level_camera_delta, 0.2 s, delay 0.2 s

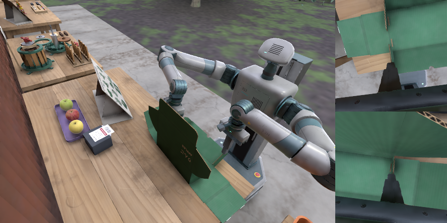R 36 762 741, -16 98 -10, -56 0 83, 0. L 312 731 567, -1 100 0, -56 0 83, 0. Base. Camera 868, 3 66 75, 100 -5 0

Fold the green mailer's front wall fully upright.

R499510500501500498500 L484513486500500499500 B500500500
